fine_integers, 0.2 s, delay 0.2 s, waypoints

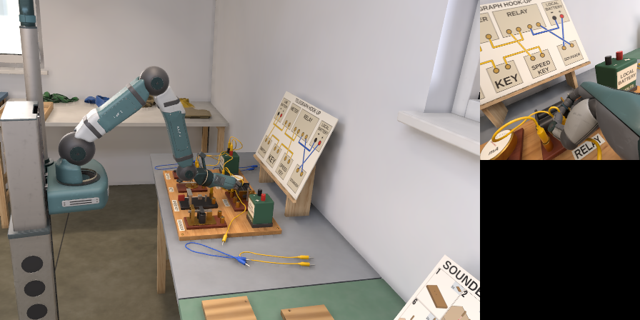R 649 30 79, 65 56 -52, 66 -75 1, 0, tips 22 39 102, 19 52 107, 7 44 66. Base. Camera -1 -1443 755, 39 86 -33, 92 -39 7
64941,3016,7901,-23223,-8765,-13104,0,2223,3871,10248,1938,5157,10691,671,4396,6631,0,0,0

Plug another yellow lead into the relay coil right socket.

65266,2953,7845,-23222,-8699,-12937,0,2061,5779,9378,2359,3214,9306,671,4466,6562,12,0,-1
